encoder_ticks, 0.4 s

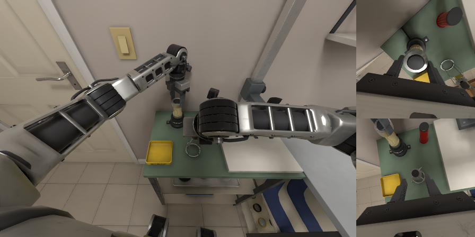R joints 77 20 -85 125 -132 98 89, 385 -1 181, 52 10 -85, 19 -98 0, 46. L joints 72 11 -56 56 -122 103 -4, 576 113 154, 0 0 -100, -63 -78 0, 59. Torso joints 412. Base. Head 11 45. Camera 119 16 507, 69 14 -71, 20 -98 0
2927,2273,1081,3475,551,3165,3062,46,2873,2174,1406,2680,659,3220,2008,59,412,0,0,2048,2179,2565

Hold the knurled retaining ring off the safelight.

2938,2262,1092,3450,566,3160,3045,66,2917,2355,1342,2946,784,3232,2119,44,412,0,0,2048,2179,2564
